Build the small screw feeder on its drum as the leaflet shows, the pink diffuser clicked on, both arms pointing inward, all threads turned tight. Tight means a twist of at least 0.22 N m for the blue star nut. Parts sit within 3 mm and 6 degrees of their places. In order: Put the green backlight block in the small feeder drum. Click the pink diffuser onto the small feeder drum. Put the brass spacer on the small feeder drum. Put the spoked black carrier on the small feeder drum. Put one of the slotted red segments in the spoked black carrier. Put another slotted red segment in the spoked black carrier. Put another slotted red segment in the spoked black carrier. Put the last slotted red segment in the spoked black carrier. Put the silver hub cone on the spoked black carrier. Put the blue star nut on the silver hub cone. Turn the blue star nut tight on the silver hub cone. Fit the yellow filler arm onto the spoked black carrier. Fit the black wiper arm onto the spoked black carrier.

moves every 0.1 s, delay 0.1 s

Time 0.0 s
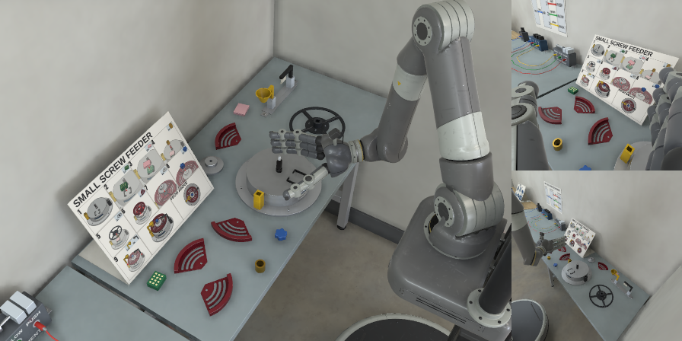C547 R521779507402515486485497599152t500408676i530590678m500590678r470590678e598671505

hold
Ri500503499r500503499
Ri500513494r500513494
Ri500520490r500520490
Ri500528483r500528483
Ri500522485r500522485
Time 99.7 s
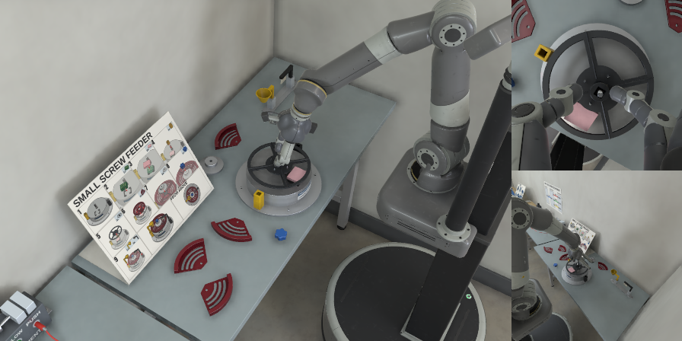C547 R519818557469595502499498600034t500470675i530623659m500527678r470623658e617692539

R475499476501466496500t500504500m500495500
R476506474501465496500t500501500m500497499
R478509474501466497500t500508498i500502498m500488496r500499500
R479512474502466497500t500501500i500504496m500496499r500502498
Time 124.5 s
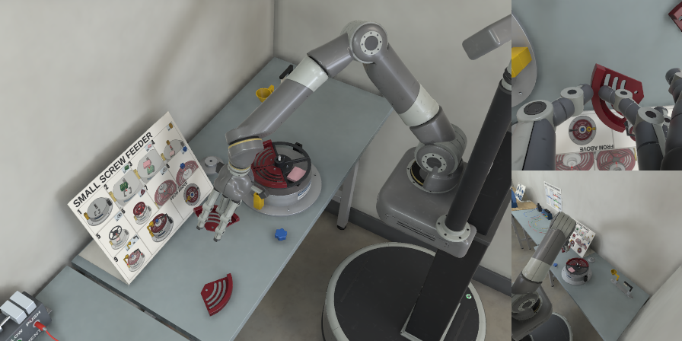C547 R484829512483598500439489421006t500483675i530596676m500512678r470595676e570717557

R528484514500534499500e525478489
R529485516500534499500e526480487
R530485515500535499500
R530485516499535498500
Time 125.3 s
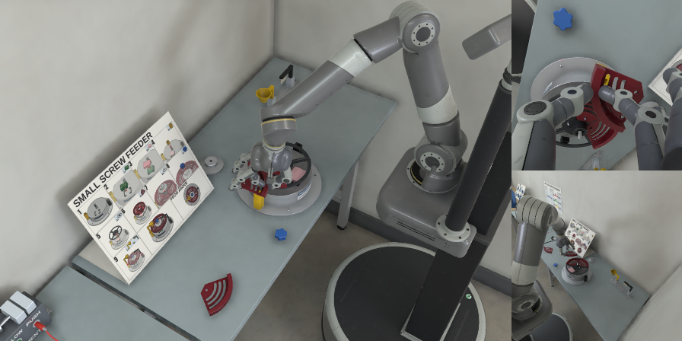C547 R511816527491599511402489519006t500483675i530594677m500512678r470594676e597698546

R534494521497534500500
R535500522497534500500
R536506522497533501500
R528514517498525501500
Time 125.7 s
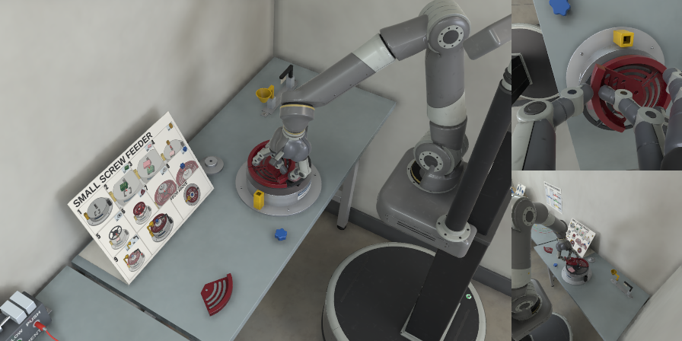C547 R525814535495599511422490561006t500483675i530594677m500512678r470594676e611693539

R517519511499516500500
R507515506500508500500
hold
hold
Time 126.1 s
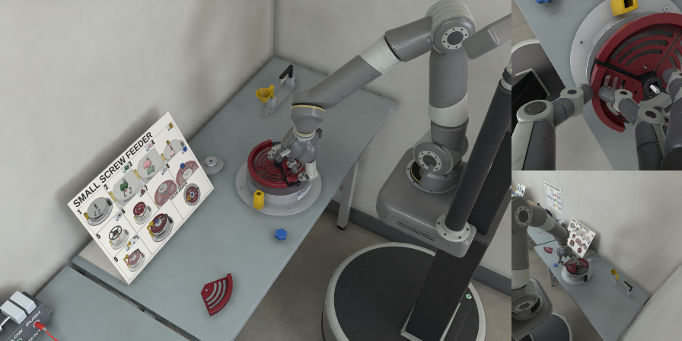C547 R534821541497600509442491581006t500483675i530594677m500512678r470594676e615693537

R500499500
hold
R500501500502500498500
R500503500504500496500
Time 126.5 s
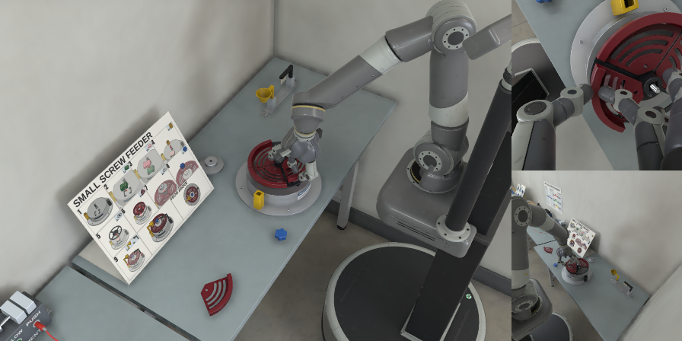C547 R534821541497599510442490581006t500483675i530594677m500512678r470594676e615693537

R499506500
R500509500
R501509500
R500509500
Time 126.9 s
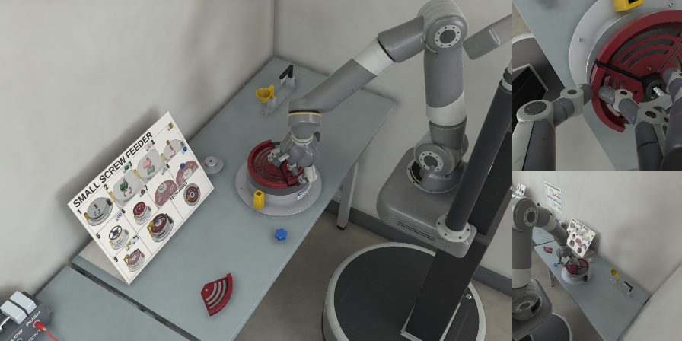C547 R534824541500599513442490581006t500483675i530594677m500512678r470594676e610694540

R500506500
hold
R500499500
hold
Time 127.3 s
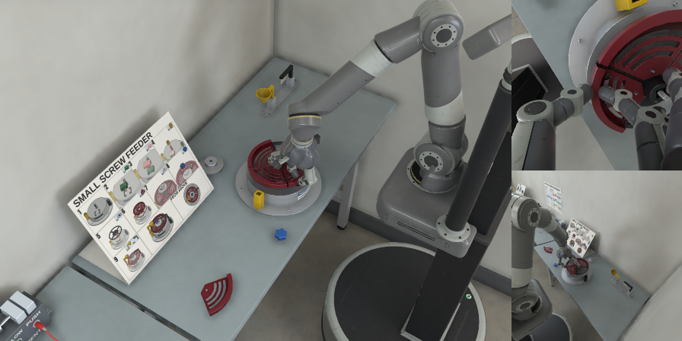C547 R534826541500599513442489581006t500483675i530594677m500512678r470594676e609694541

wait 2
Rt500506498m500490496
Rt500501500m500499500
Rt500499500m500501500
Rt500497500m500502500
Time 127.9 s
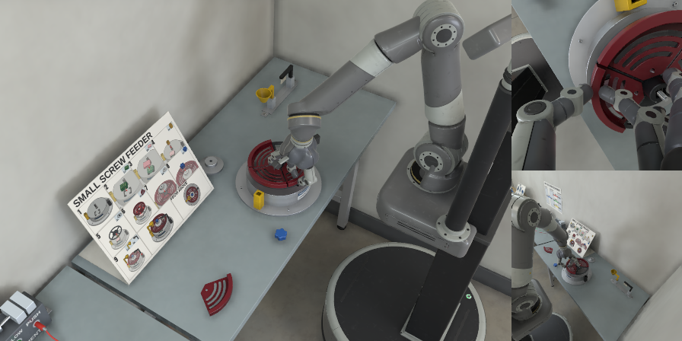C547 R534826541500599513442489581007t500483676i530594677m500513678r470594676e609694541

Rt500496499m500503499
Rm500503499
Rt500497500i500507497m500505500r500507497
Rt500499500i500517491r500515492
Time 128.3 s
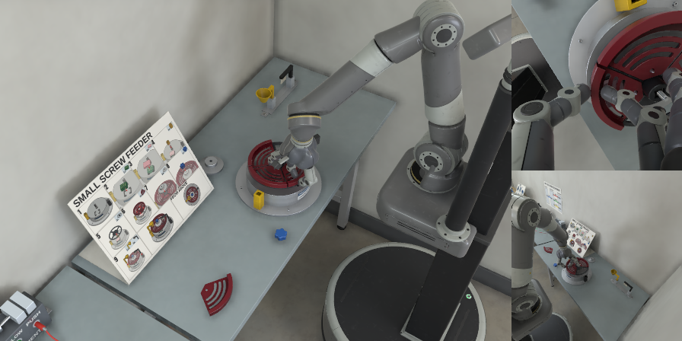C547 R534826541500599513442489581014t500479675i530594677m500516678r470594676e609694541

Rt500500501i500521487r500521488
Rt500500501i500519487r500517490
Ri500513490r500512492
Ri500509493r500510493
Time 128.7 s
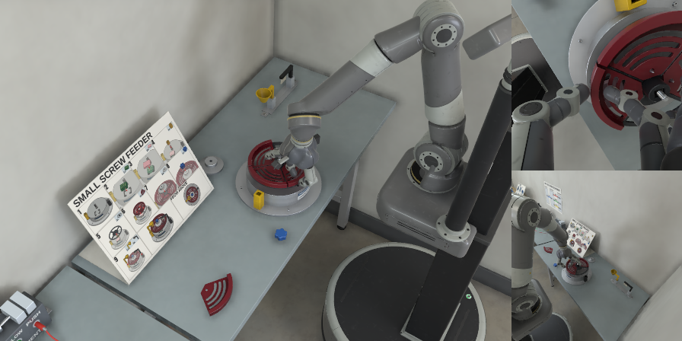C547 R534826541500599513442489581018t500478675i530612667m500520678r470611667e609694541

R499496498500499500500i500506495r500508494
R496486493500498500500
R489483481500497500500
R479491465499494500500i500501499
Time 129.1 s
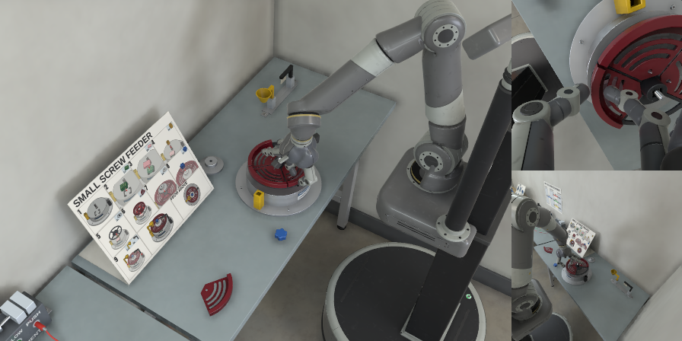C547 R533825540500599513441489580019t500478676i530624658m500520678r470624658e610694540

R472500454499491501500e471508510
R469504450499490501500i500502498r500502498
R470506449499491501500
R470507448499491501500
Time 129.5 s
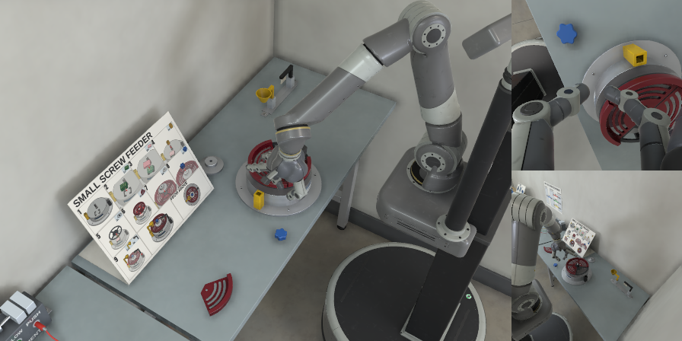C547 R522822521498599512431490572019t500478676i530623659m500520678r470623658e599697542

R470507449499490502500
R470507450498490502500
R470508449498490502500i500503497
R470509449498490501500e463525486
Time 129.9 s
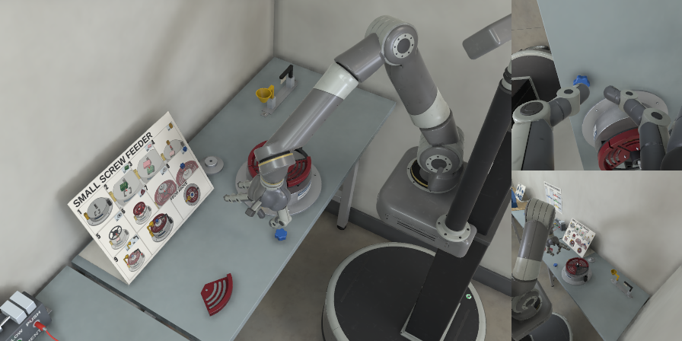C547 R508825497495599510422490561019t500478676i530623659m500520678r470623659e581705539

R470509450498490501500e465527483
R469509451498491502500e468527478
R470510451499491502500e470529475
R471512451499491502500
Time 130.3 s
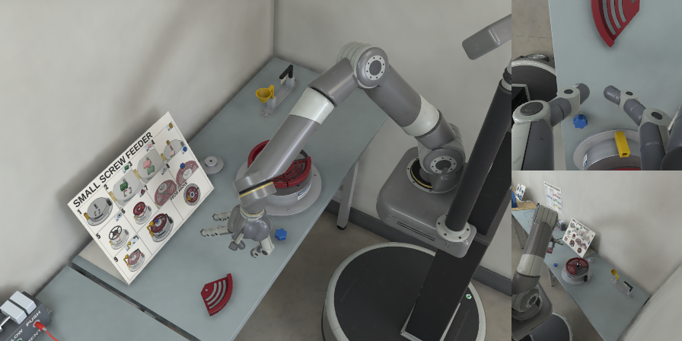C547 R495829474493599507414490549019t500478676i530622659m500520678r470623659e564717531

R474514457498492502500
R481515469498494502500
R488512482499496501500
R495505493499498501500
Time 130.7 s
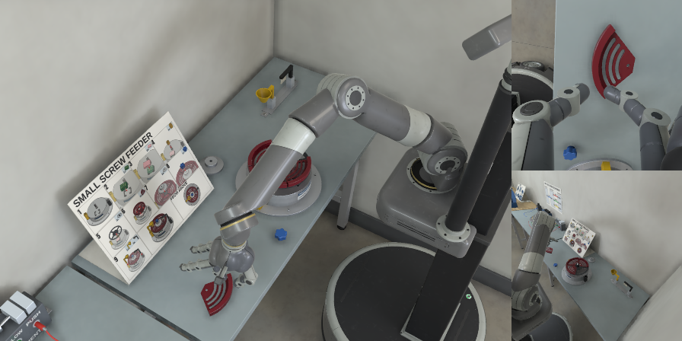C547 R484835455491600505408490539019t500478676i530622659m500520678r470623659e554731518

hold
hold
hold
R499510500
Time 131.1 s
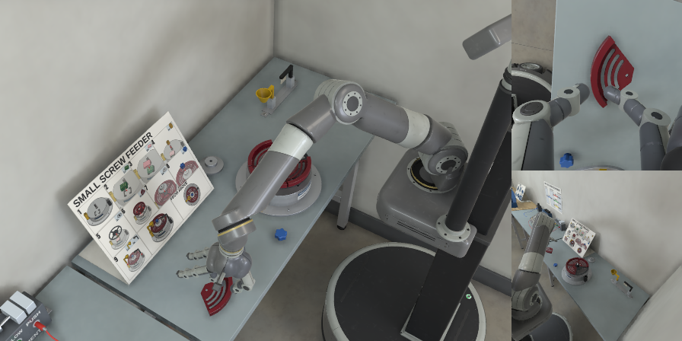C547 R483837453491599504408490537019t500478676i530622659m500520678r470623659e553732517

R499519501
R499524501
R499525501500500501500
R500519501
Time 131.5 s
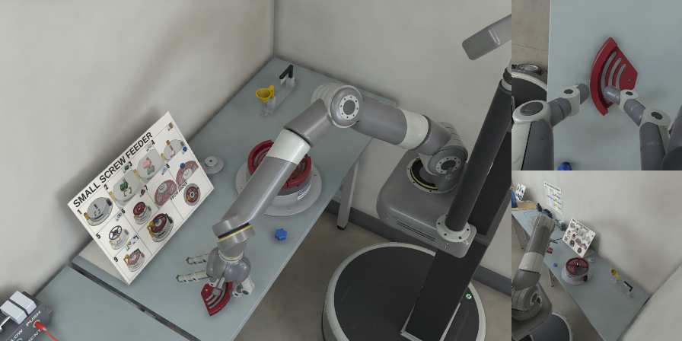C547 R482844454491599504408490538019t500478676i530622659m500520678r470623659e551735517

R501512500
R500505500
Rt500499500
hold
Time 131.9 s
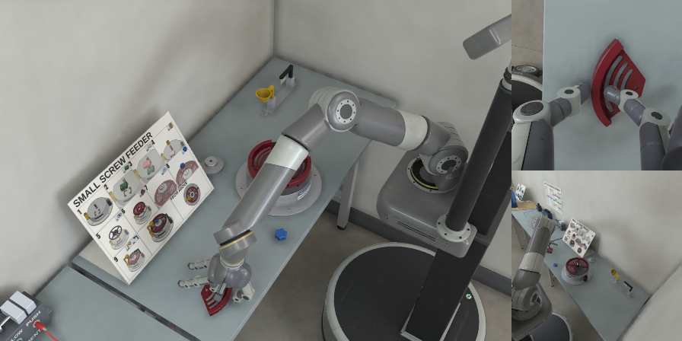C547 R482849454490599504408489537018t500479675i530622659m500520678r470623659e549738516

Rt500498501
Rt500502501i500502498m500496500r500502498
Rt500503501m500495500
Rt500504501m500495500
Rt500504500m500495500
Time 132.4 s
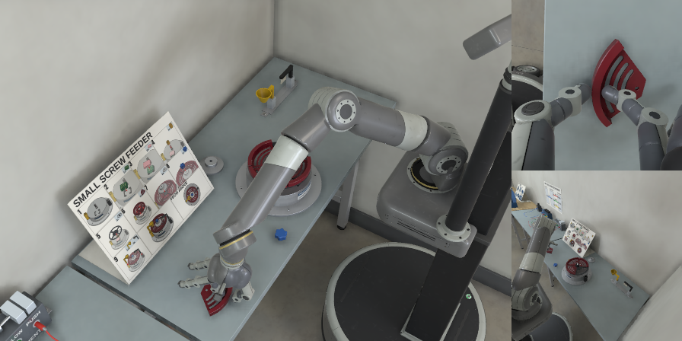C547 R482849453490599504408489537012t500481676i530622660m500516678r470622659e549738516

Rt500505500m500495500
Rt500502499m500496498
Rt500506497i500500499m500489495r500499500
Rt500511495i500496503m500483491r500496504
R499501502t500512495i500493505m500482492r500493506
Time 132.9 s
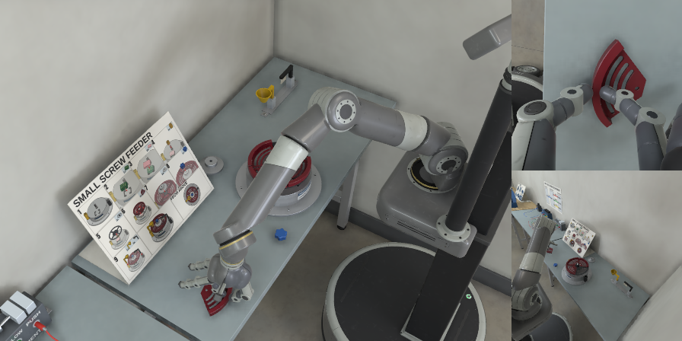C547 R482849453490599504408489537008t500483675i530619662m500514678r470620661e549738516

R502491506502499500500i500494505r500493505e501496504
R506481511504498499500i500496503r500493505e506489505
R513474522508495497500r500493505
R520474534513492495500i500498501r500493505
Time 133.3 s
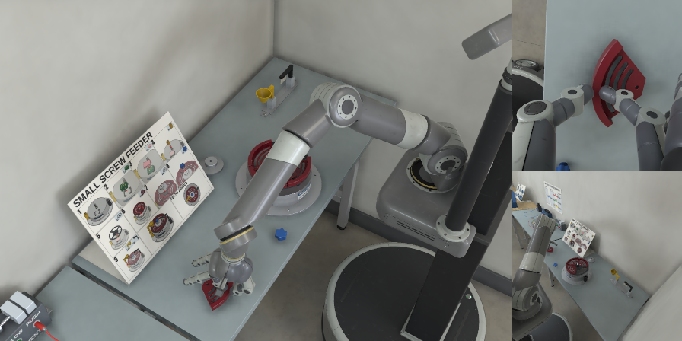C547 R484844457491599508407489534006t500484675i530610669m500513677r470611668e551735518

R523475543515489495500
R525477548516486496500r500498501
R524478551516485497500i500496502r500501499
R523478552515484497500i500495503e525473512
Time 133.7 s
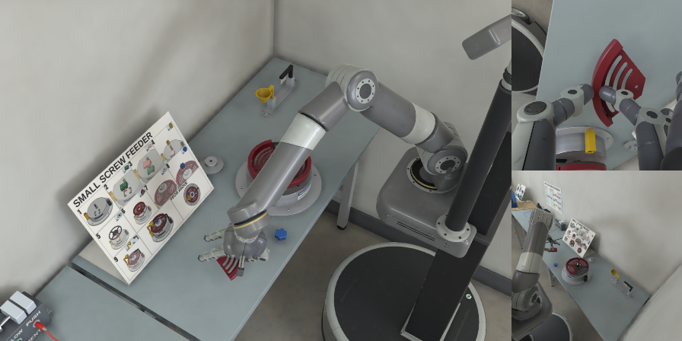C547 R494833477493596528402488514006t500484675i530608670m500513677r470606672e559724520

R522479554513483498500i500495503r500498501
R521481555510482499500i500495503r500496502
R520482555507481500500
R519482556505481500500i500498501r500496502
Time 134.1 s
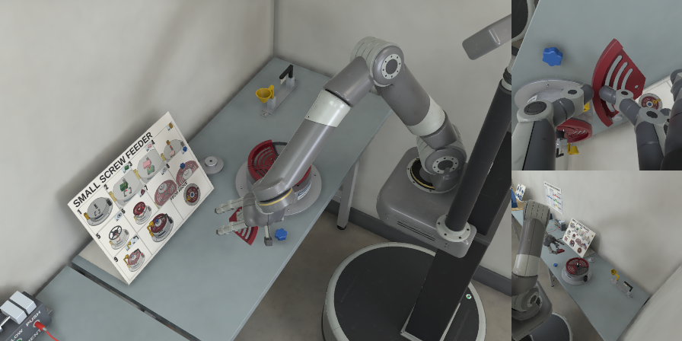C547 R503824502484590541402489485006t500484675i530602674m500513677r470604672e574710527

R519483557502480499500r500496502
R519484556499480498500
R518487551497483498500i500499500r500496502
R515489546496485497500
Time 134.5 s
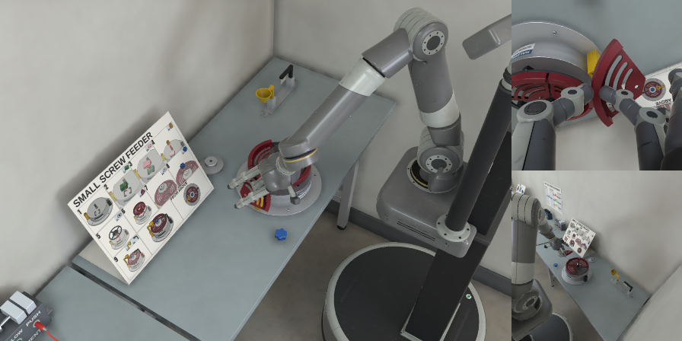C547 R511817527473590535411490455006t500484675i530600674m500513677r470600674e598697536

R513491542495486496500i500498501r500497501
R512493537495488496500i500497501
R512494534495489495500
R511495532495489495500r500498501
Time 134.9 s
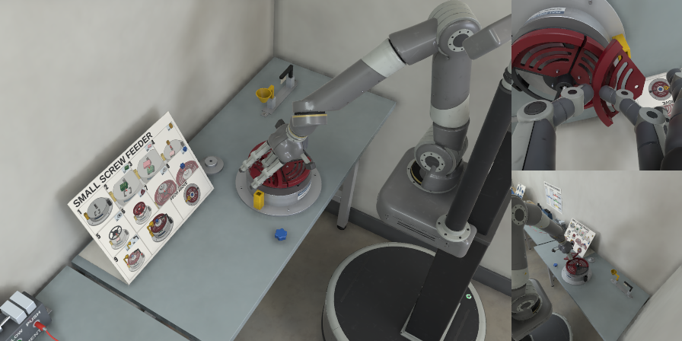C547 R517814544472593522422491438006t500484675i530597675m500513677r470596676e616692535

R511496533494489495500i500498501
R513497534494489494500
R513498534494489493500
R515501537493489491500
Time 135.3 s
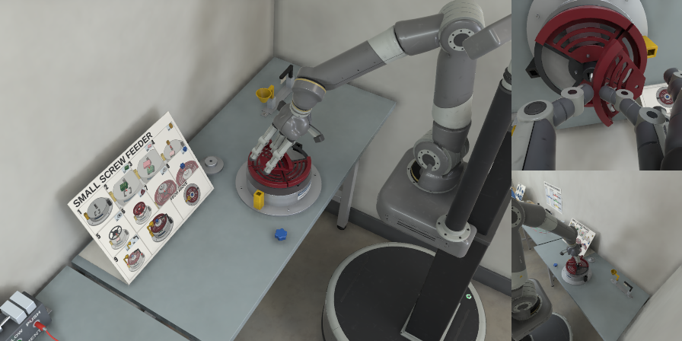C547 R523812559477597509433491426006t500484675i530595676m500513677r470595676e620692535

R520507545492487489500
R521514545492487489500
R515520531494491491500
R508520516498496495500
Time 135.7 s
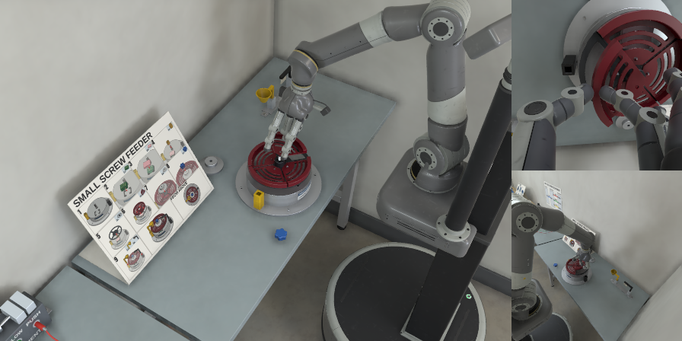C547 R531817577492599494446490416006t500484675i530595677m500513677r470595677e614694546

R503511506500499498500
hold
hold
hold
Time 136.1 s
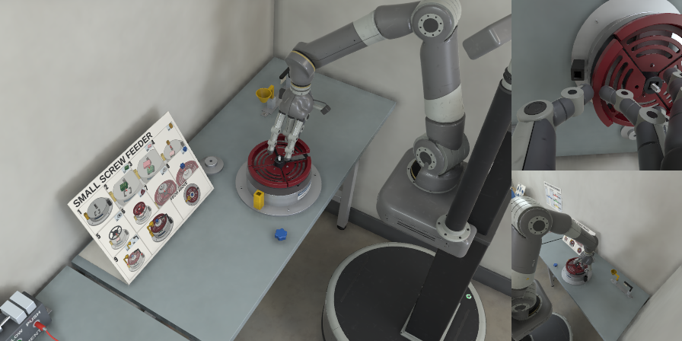C547 R532821579495600493448491415006t500484675i530595677m500513677r470595677e610695552

R501504500499501501500
R502508500497503502500
R502510500
R501510500
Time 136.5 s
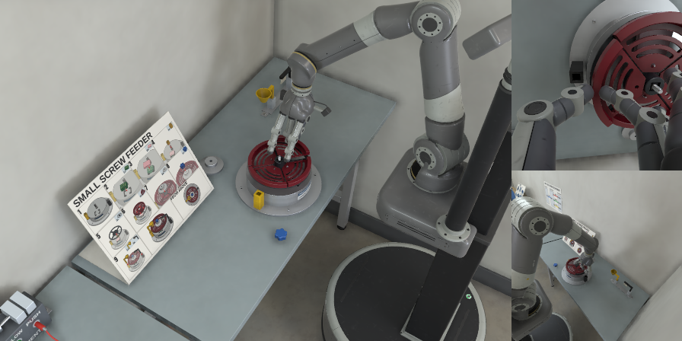C547 R533823579493599490446488417006t500484675i530595677m500513677r470595677e610696553

R500509500500500501500e495501501
R500508500
hold
hold
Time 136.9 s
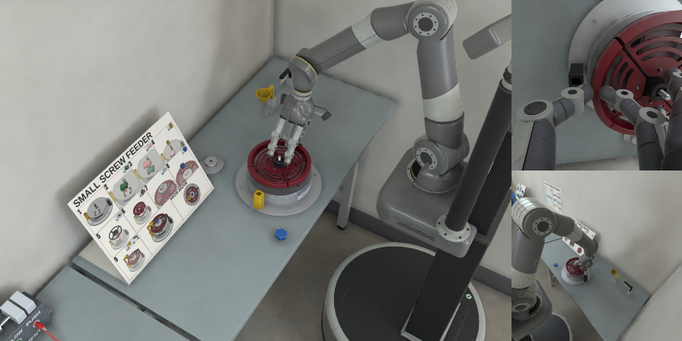C547 R533827579492599490446488417006t500484675i530595677m500513677r470595677e608696554

hold
hold
R500501500t500505498m500491496
Rt500501500m500499500
R500500500t500498500m500501500
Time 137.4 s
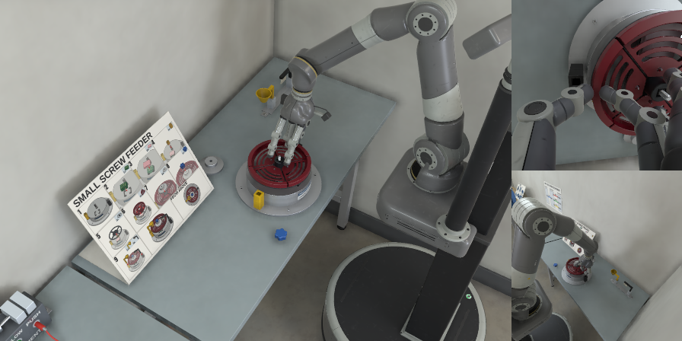C547 R533827579492599490446488417007t500484675i530595677m500513677r470595677e608696554

Rt500497500m500503500
Rt500497500m500503500
hold
Ri500507497m500503500r500507497
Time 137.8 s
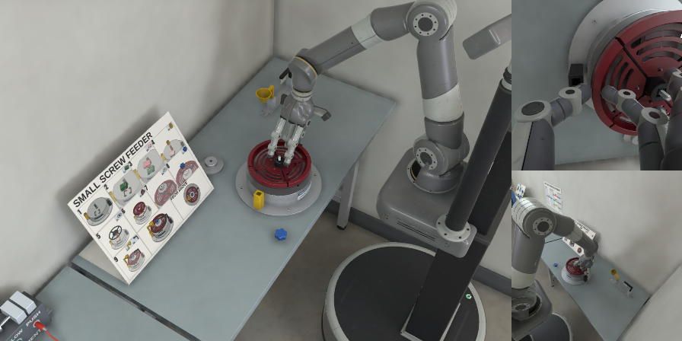C547 R533827579492599490446488417013t500480675i530595677m500517678r470595677e608696554

Rt500499500i500517491r500517491
Rt500498500i500518489m500502500r500522486
Ri500515490r500519487
Ri500513490r500513490
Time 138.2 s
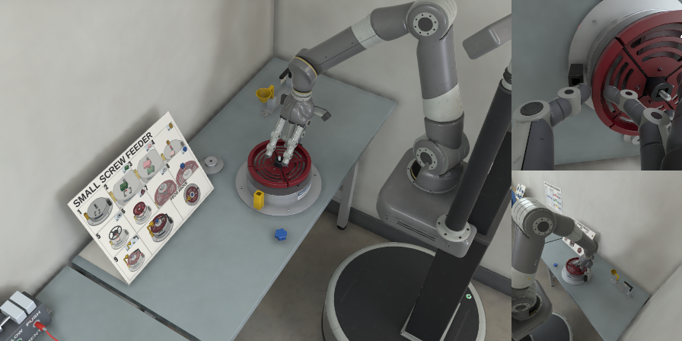C547 R533827579492599490446488417017t500479675i530611668m500519678r470612667e608696554

Ri500511491r500508493
R498493500500502500500t500491500i500508493m500509500r500505496
R494481500500504499500t500484500i500505496m500516500
R482476503500512498500
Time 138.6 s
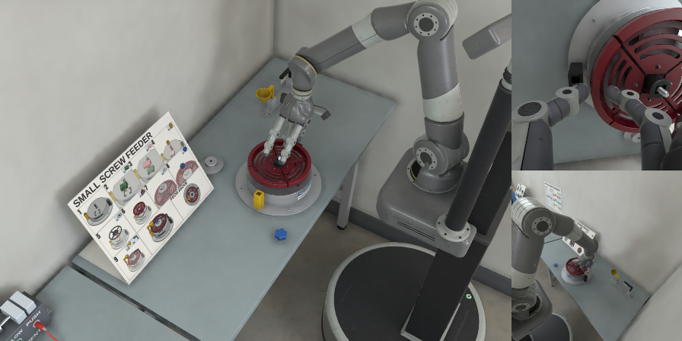C547 R532825579492599490444488418026t500475675i530623658m500523678r470624658e609696554

R464480508500524498500
R451490514500532497500t500496500
R445500517500535497500
R444508515501533498500r500500499
